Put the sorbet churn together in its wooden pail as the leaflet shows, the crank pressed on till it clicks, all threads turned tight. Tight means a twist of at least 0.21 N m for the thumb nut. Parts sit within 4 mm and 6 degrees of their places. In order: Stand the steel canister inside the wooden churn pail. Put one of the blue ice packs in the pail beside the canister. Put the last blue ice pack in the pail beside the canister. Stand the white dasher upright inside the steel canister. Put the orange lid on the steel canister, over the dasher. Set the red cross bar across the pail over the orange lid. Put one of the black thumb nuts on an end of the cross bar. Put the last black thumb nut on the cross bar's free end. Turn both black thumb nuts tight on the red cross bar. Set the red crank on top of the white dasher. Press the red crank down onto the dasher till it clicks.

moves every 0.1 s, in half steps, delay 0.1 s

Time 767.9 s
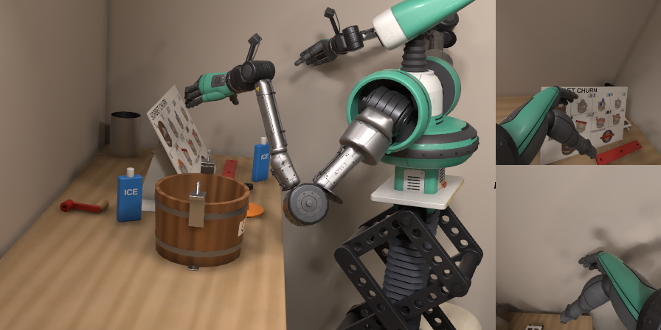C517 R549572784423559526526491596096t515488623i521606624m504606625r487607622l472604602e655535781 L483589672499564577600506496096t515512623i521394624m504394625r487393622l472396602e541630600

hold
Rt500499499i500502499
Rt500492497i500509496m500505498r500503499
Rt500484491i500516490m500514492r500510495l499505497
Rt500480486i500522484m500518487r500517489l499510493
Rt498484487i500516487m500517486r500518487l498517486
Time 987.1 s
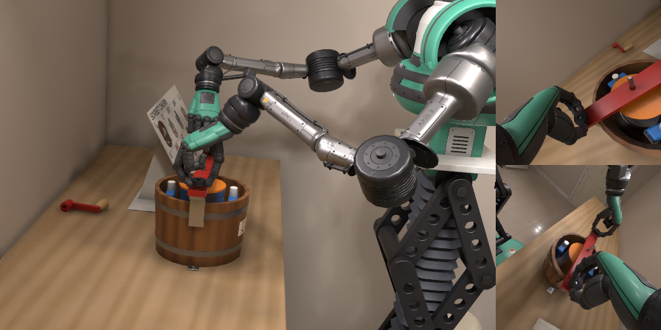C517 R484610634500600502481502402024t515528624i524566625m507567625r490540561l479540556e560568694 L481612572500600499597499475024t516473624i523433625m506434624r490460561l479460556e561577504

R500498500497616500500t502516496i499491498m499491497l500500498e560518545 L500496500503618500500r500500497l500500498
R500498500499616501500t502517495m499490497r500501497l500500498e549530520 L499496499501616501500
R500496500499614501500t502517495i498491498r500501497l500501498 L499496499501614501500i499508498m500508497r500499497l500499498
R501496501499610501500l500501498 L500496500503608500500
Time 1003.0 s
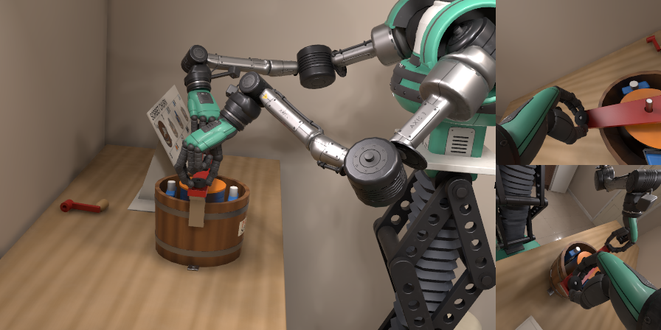C517 R483610634501600501532500405026t515526624i524568625m507567626r490541566l479540559e549563681 L481612572500600499597500526024t515473624i524434625m506434624r490459565l479461558e558582515

R503498500499616501500t502515496i499493498 L501498499500616500500t502482495r500500497l501500497
R503498500499618501500t501516495i499493497m500491496r500500497l501501497 L501496499501618501500r500500497
R503498500499616501500i499493498r500500497 L501496499503616500500i498511497l500500498
R503498500499614501500t501517495i499491498m500489496l501501498e553530524 L500496500503616500500t501484496r500500497l500500498
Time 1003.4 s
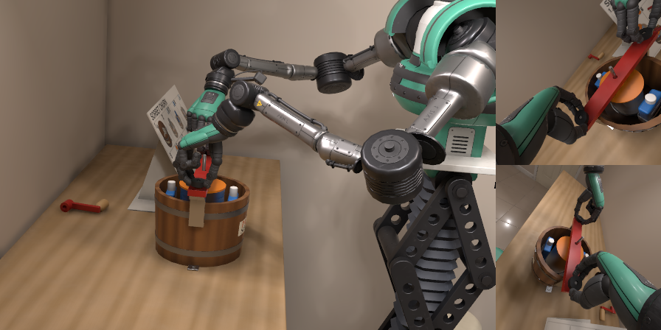C517 R484610634501600501455502410024t515528624i524567625m506567625r490541562l479540556e562569696 L481612572500600499587499450023t515472624i524433626m506435624r490460561l479461555e561575501

R503496500499614501500r500500497l500500498 L500496500503614500500
R501496499499614501500 L500496500501614501500r500499497l500499498
R501496499499616501500t503517495r500501497l500500498 L500496500501616501500
R501496499500618500500 L503496500500618500500
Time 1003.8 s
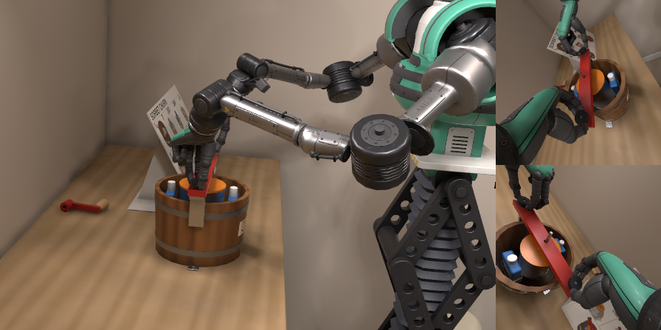C517 R484610634501600500405501468023t513528624i524566625m506567625r490541559l479540553e570574698 L481612572499600499526499403023t518471624i523432626m506435624r490459558l479460553e555570502

R500496500500596500500 L503494500501596499500t497486496i499513496r500499499l500499499
R503498500500500500500t505517495m499488496r500501498l500501499 L503498500500500500500
Rt508518495i498493498 Lt492486495i499514496m500504498r500499499l500499499
Rm500492497l500501499
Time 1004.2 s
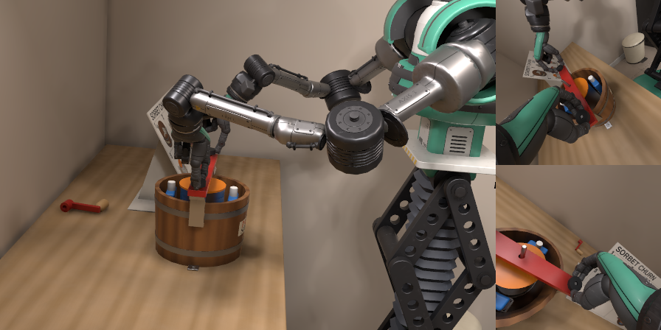C517 R484610634500600499400500499023t515528624i524567625m506565625r490542557l478541552e570579693 L480612572499600500496500400022t518472624i524433626m506436624r490458557l478459551e549568509

Ri498490497r500501499
hold
Rt503516495 Lt497486496i499511497r499499499
R503496494501488499500t501508498i499495499m500496499 L503496497500488500500t498493499i500505499m500502500
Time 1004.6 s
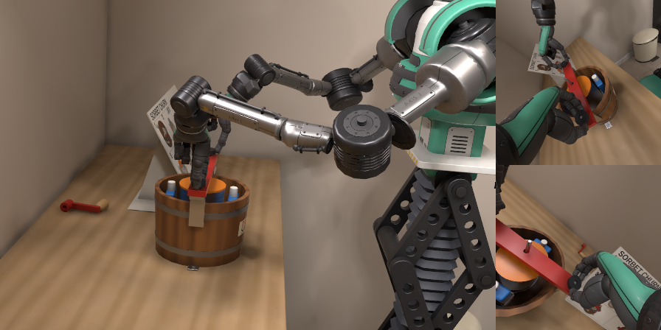C517 R484610634500600499400500499023t515528624i524567625m506565625r490543556l478542551e570579693 L480612572499600500496500400022t517472624i523433626m505436624r490458556l478459551e549568509

R503494492503468500500t499500500i500501500m499500500r500499500 L506494497501470499500t500501500i499500500m500499500r500501500
R503494492503440500500t500499500i500501500m500501500 L506492497501466499500i500499500r501501500
R503496492501412499500t500499500i500502500m501502500 L506494497501474499500t501501500i500498500m500499500
R503498497501396499500t500499499i500503500m501501499 L503496497500484500500t501502500i500498500m500499500
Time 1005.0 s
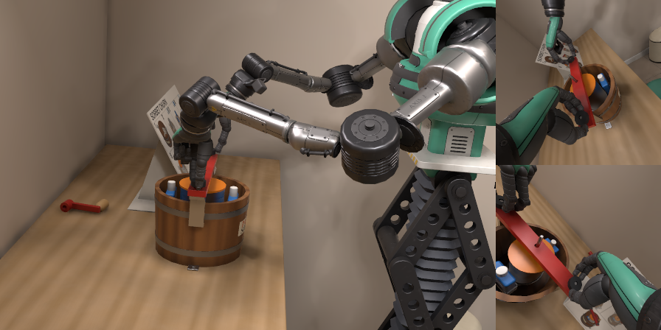C517 R484610633500600500404500471027t515526624i524569625m505568626r490542556l478542551e570577696 L481612572500600500514500401026t516474624i523431626m505434625r490458556l478459551e552569506

R499500501501392499500t500497500i500504500m500502500 L501498499500488500500t501503500i500497500m500498499
R497500503499390499500t499495500m500504499r500499504l500499501 L500500500500488500500t500503500i500497500m500498499
R499500501499390499500i500501500l501498505 L500500500500488500500m500499499
R499500499499390499500t500498500r500499507l500499504 L501500499500488500500
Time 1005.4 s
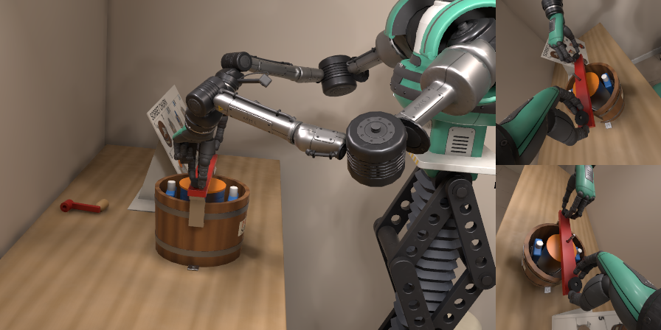C517 R484610634500600501459501409036t515522624i524573625m506572625r490541559l478541553e564570696 L481611572500600500524500403033t517477624i524428626m505430624r491458556l478459551e554569503

R499500499500390500500l501498504 L501500499500486500500t499501500m500499501r499500503l500501501
R499498499500390500500r500500504l501498503 L501500499500486500500t499501500m501498501r499501503l501502505
R500498500500390500500l501499504 L500500500500488500500t499501500r500501507l500501504
R501498499501418499500r500500502l500500502 L500498500500492500500t499501500l500501503
